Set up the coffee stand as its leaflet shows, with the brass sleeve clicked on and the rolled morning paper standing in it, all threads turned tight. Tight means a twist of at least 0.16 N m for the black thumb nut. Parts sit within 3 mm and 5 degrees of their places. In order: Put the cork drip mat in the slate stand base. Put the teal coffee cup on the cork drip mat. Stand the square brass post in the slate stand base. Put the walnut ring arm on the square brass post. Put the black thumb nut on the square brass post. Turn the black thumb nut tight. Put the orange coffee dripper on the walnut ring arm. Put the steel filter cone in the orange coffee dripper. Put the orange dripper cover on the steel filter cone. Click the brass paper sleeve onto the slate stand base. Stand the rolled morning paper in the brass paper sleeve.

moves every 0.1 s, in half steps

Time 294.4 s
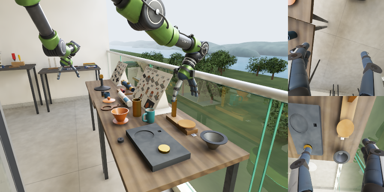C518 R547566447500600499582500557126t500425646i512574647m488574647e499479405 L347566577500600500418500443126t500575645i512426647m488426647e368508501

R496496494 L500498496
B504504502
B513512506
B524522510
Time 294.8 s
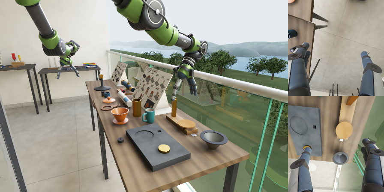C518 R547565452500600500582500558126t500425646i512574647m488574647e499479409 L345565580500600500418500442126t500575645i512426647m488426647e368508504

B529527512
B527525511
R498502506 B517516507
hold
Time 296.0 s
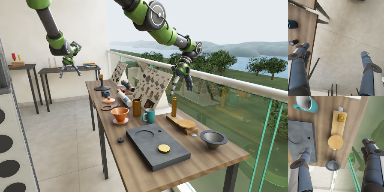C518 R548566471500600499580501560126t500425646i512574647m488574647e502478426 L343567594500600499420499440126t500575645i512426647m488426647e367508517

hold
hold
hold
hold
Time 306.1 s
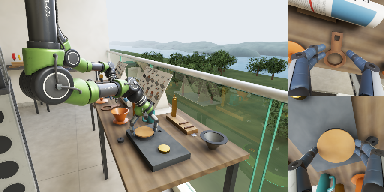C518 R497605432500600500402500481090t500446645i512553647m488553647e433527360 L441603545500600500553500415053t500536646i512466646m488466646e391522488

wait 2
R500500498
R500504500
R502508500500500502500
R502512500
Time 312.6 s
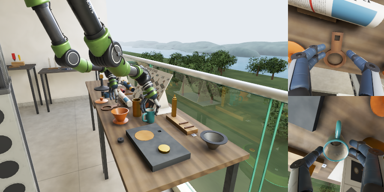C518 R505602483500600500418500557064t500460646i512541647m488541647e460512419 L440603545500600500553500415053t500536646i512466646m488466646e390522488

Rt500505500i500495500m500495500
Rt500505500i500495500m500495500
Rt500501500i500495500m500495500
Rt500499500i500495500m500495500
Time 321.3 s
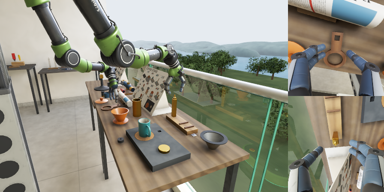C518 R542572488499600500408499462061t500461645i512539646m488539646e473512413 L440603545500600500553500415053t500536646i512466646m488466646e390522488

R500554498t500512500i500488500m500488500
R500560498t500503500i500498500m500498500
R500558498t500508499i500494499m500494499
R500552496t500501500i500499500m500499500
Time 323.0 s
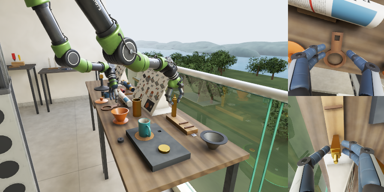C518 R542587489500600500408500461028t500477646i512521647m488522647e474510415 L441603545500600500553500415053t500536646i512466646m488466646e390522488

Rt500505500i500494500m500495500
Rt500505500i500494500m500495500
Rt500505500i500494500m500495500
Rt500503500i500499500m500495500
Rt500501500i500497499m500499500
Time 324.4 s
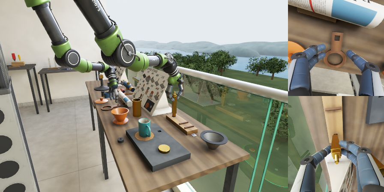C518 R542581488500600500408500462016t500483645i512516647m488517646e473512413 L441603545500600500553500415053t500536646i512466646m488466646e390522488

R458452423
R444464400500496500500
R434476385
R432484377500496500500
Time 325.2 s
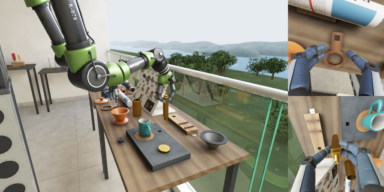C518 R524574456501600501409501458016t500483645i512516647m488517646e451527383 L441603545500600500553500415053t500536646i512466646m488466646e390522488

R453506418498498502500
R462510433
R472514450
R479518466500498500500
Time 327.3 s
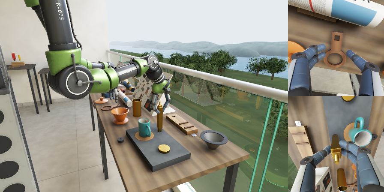C518 R516582442497600498409497459016t500483645i512516647m488517646e442528373 L441603545500600500553500415053t500536646i512466646m488466646e390522488

R500510498
R500510498t500518492i500481492m500483493
R500510498
R500510498
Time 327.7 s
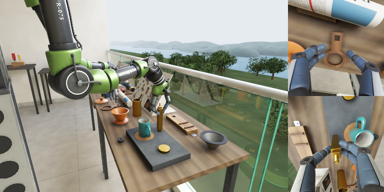C518 R516584442497600498409497459016t500483645i512516647m488516646e442528373 L441603545500600500553500415053t500536646i512466646m488466646e390522488

R498510498
R498512498
R498512498
R498512498
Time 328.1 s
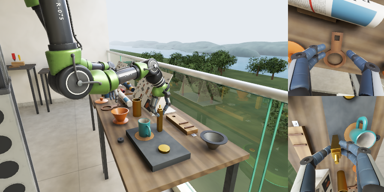C518 R516586442497600498409497459016t500483645i512516647m488516646e442528373 L441603545500600500553500415053t500536646i512466646m488466646e390522488

R500510498
R500506498
hold
hold
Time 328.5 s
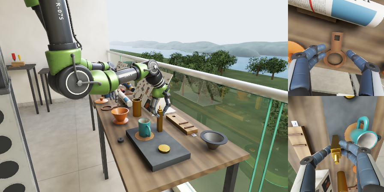C518 R516587442498600498409497459016t500483645i512516647m488516646e443528373 L440603545500600500553500415053t500536646i512466646m488466646e391522488

hold
R500506498t500509497i500490497m500491497 L502510498
Rt500499500i500499500m500499500 L502522498
Rt500499500i500501500m500501500 L502536498
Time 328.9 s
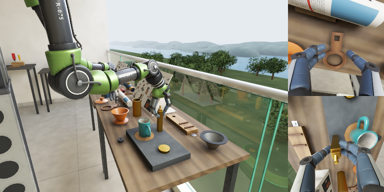C518 R516587442498600498409497459018t500481645i512517647m488517647e443528373 L441605545500600500553500415053t500536646i512466646m488466646e391522489

R498504496t500498500i500503500m500503500 L502542500
R498500498t500497500i500504500m500504500 L502542500
R498494498t500492500i500509500m500508500 L500538498
R498484498t500484501i500516500m500516500 L500530498
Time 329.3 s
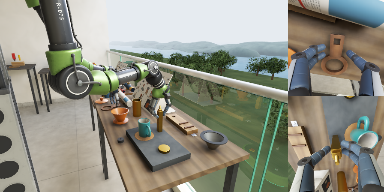C518 R516587443497600498409497459031t500476645i512523647m488523647e442528373 L441612545500600500553500415053t500536646i512466646m488466646e393520492

R498472496t500477501i500522500m500522500 L498524498
R498460498t500474500i500526499m500526500
R500448498t500473500i500527500m500527500 L498508498
R502432496t500473499i500527499m500527499
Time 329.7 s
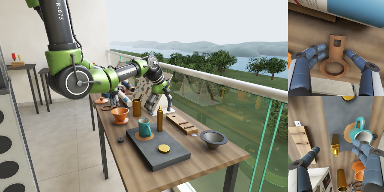C518 R516581442498600498409497459093t500444646i512554648m488554647e442528373 L441614545500600500553500415053t500536646i512466646m488466646e393520493

R507420489500502502500t500480500i500521500m500523499
R529430464500508500500t500488500m500515499
R555450435500516500500t500493500i500508500
R577478411500526500500i500504499
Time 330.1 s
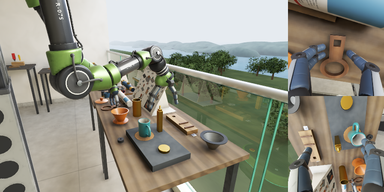C518 R521571437497600498407497464126t500426646i512573647m488574646e443528373 L441614545500600500553500415053t500536646i512466646m488466646e394519493

R588496400500532500500
R592510394500536498500t500499500
R592516394500538496500
R592522392500540496500
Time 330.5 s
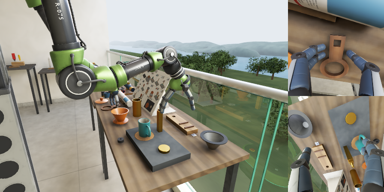C518 R536572421497600499402497482126t500425646i512574646m488574646e446528374 L441614545500600500553500415053t500536646i512466646m488466646e393519493

R590526394500540496500
R586530399500536496500 Lt500501500
R581532407500532496500
R566534422500526498500
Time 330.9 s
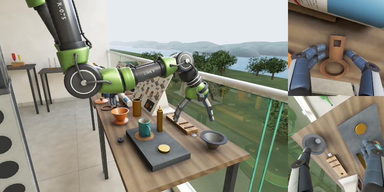C518 R549577406498600500400498502126t500425646i512574646m488574646e451527375 L441614545500600500553500415054t500536645i512466646m488466646e393520493

R553534437500520498500
R536536455500514498500
R525532468500510498500
R512524481
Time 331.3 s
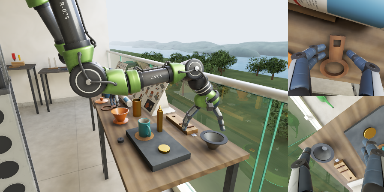C518 R556583399499600500400499510126t500425646i512574646m488574646e455527375 L441614545500600500553500415054t500536645i512466646m488466646e393520493

hold
R502504496
hold
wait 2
Lt500495500i500505500m500505500
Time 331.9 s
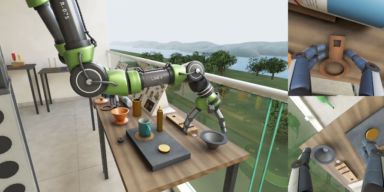C518 R556584398499600500401499510126t500425646i512574646m488574646e456527375 L441614545500600500553500415054t500536645i512466646m488466646e393520493

hold
Lt500495500
Lt500495500i500504500m500504500
Lt500495500i500504500m500504500
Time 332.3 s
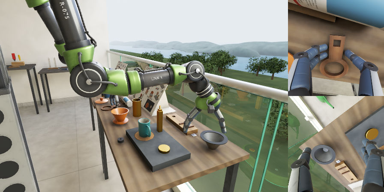C518 R556584398499600500401499510126t500425646i512574646m488574646e456527375 L441614545500600500553500415043t500531646i512471646m488471646e393520493

Lt500495500i500504500m500505500
Lt500495500i500504500m500504500
Lt500495500i500504500m500504500
Lt500495500i500504500m500504500
Lt500499500i500504500m500499500
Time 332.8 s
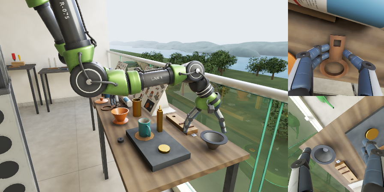C518 R556584398499600500401499510126t500425646i512574646m488574646e456527375 L441614545500600500553500415034t500526646i512476647m488475647e393520493

Lt500492498i500505499m500505499
Lt500484495i500510497m500511497
Lt500477491i500515495m500517495
Lt500479492i500516495
L500492498t500479492i500517495m500517495
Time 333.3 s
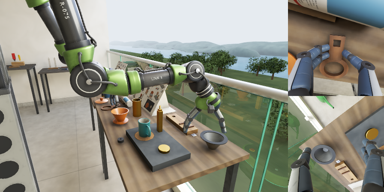C518 R556584398499600500401499510126t500425646i512574646m488574646e456527375 L441614545500600500553500415030t500524645i512476646m488476646e393520493

L500482498
L502466496i500517494m500518494
L503452492
L510436479
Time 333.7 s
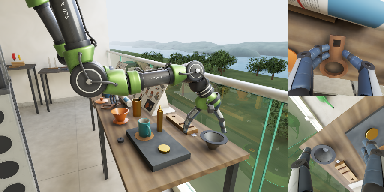C518 R556584398499600500401499510126t500425646i512574646m488574646e456527375 L441611545500600500553500415030t500524645i512476646m488476646e392521491

L521422464500502500500
L535414441
L548410422
L560414405500502500500
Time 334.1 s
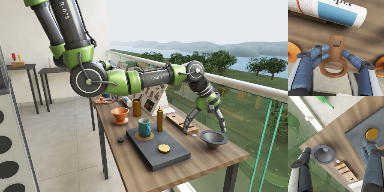C518 R556584398499600500401499510126t500425646i512574646m488574646e456527375 L446598538500600500552500415030t500524645i512476646m488476646e390524482

L567420392500504500500
L571428386
L573434382498504500500
L574440380498504498500
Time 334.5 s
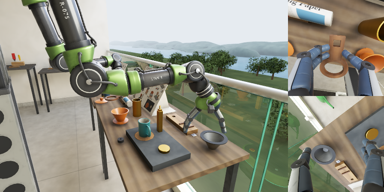C518 R556584398499600500401499510126t500425646i512574646m488574646e456527375 L457586521500600501550501414030t500524645i512476646m488476646e388526474

L576446377
L578448377498504498500
L578452375498504500500
L578454375498504500500
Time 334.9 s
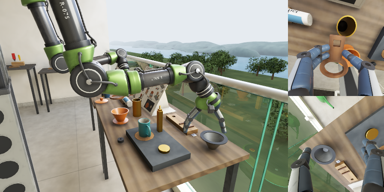C518 R556584398499600500401499510126t500425646i512574646m488574646e456527375 L470578502500600500549501413030t500524645i512476646m488476646e389526469

L578458375500504500500
L578458375500504498500
L580460375498504498500
L580462375498504498500
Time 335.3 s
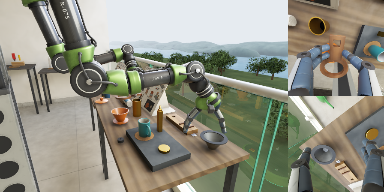C518 R556584398499600500401499510126t500425646i512574646m488574646e456527375 L483572483499600501547501412030t500524645i512476646m488476646e394526467

L580464373498504498500
L580468373
L580470373498504498500
L578474375
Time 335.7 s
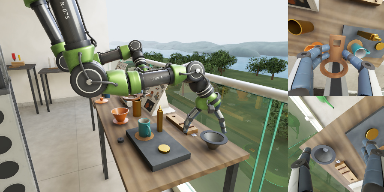C518 R556584398499600500401499510126t500425646i512574646m488574646e456527375 L496567463499600500545501411030t500524645i512476646m488476646e403523464

L573480382
L564490394500502498500
L553500413
L539510433
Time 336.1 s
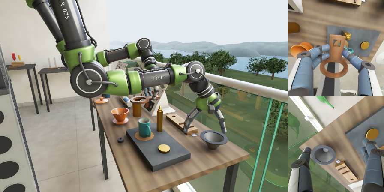C518 R557584398499600500401499510126t500425646i512574646m488574646e456527375 L507565446500600501544501410030t500524645i512476646m488476646e413520460

L526518454
L516524471
L509526483498502500500
L503520492
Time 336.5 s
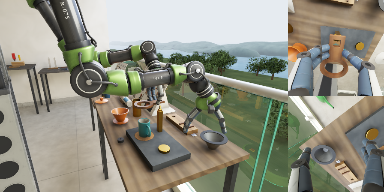C518 R556584398499600500401499510126t500425646i512574646m488574646e456527375 L511569440500600500543501410030t500524645i512476646m488476646e417518458

hold
hold
Lt500480493i500518494
hold
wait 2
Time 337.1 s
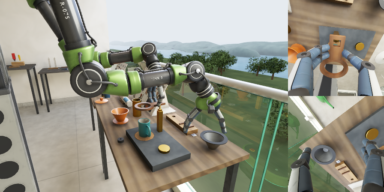C518 R556584398499600500401499510126t500425646i512574646m488574646e456527375 L511570439500600500543500410030t500524645i512477646m488476646e417518458

hold
L496500502
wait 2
L496500502502500500500
L494500502504498502500
L494504502504498504500
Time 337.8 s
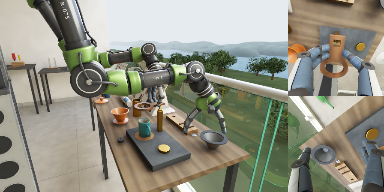C518 R556584398499600500401499510126t500425646i512574646m488574646e456527375 L511571440499600501543501410030t500524645i512477646m488476646e417518458

L494506502
L496508500
L496508500
L496508500
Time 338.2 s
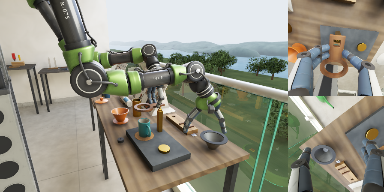C518 R556584398499600500401499510126t500425646i512574646m488574646e456527375 L511572440498600502544503410030t500524645i512477646m488476646e417518458

L498508500
L498508500
L498508500
L496508500
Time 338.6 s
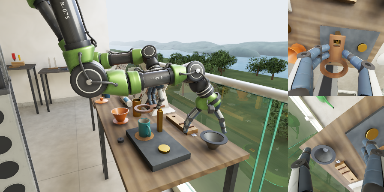C518 R556584398499600500401499510126t500425646i512574646m488574646e456527375 L511574440498600502544503410030t500524645i512477646m488476646e417517458

L496510500
L496510500
L496510500
L498508500
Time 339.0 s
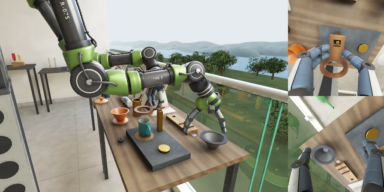C518 R556584398499600500401499510126t500425646i512574646m488574646e456527375 L511575440498600502544503410030t500524645i512477646m488476646e417518458

L498508500
L498508500
L496510500
L496510500
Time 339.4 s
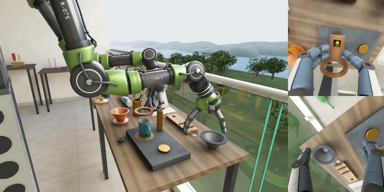C518 R556584398499600500401499510126t500425646i512574646m488574646e456527375 L511577440498600502544503410030t500524645i512477646m488476646e417517458

L496512500
L498510500
L498510500
L498508500
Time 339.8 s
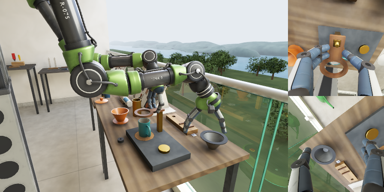C518 R556584398499600500401499510126t500425646i512574646m488574646e456527375 L511579440498600502544503410030t500524645i512477646m488476646e418517458

hold
Lt500481494
L496502502
hold
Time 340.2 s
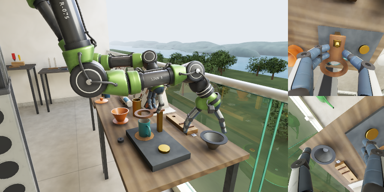C518 R556584398499600500401499510126t500425646i512574646m488574646e456527375 L511579440498600502544502410030t500524645i512477646m488477646e418517458

hold
L496504502t500490497i500509497m500509497
Lt500499500i500500501m500500501
Lt500501500i500498500m500498500
Lt500502500i500497500m500497500
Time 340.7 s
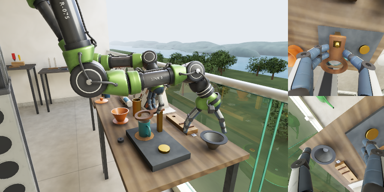C518 R556584398499600500401499510126t500425646i512574646m488574646e456527375 L511580440498600502544502410034t500525645i512475647m488475647e418517458

L498498500t500503500i500497500m500497500
L498492500t500508500i500493500m500493500
L496484500t500509500i500492500m500492500
L496474500
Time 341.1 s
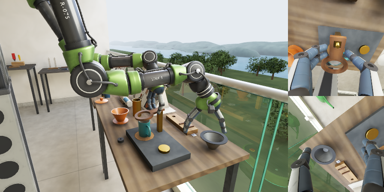C518 R556584398499600500401499510126t500425646i512574646m488574646e456527375 L511579440498600502544503410047t500532645i512469646m488469647e418517458

L496462500
L494450498i500498500
L473444494500496500500
L449444486502492500500
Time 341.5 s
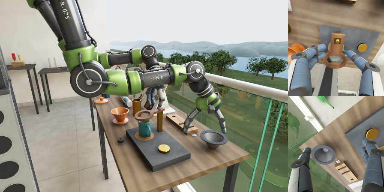C518 R556584398499600500401499510126t500425646i512574646m488574646e456527375 L510572440498600502544503410053t500536645i512466646m488466647e416518458

L414454479502486502500
L387466471504480502500
L371482466504474502500
L365496465504472502500
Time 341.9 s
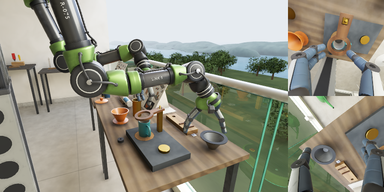C518 R556584398499600500401499510126t500425646i512574646m488574646e456527375 L495567436497600503552504415053t500536645i512465646m488466647e402524457

L369522467504468504500
L379550470504468504500
L400582476504468504500
L420604480504468504500
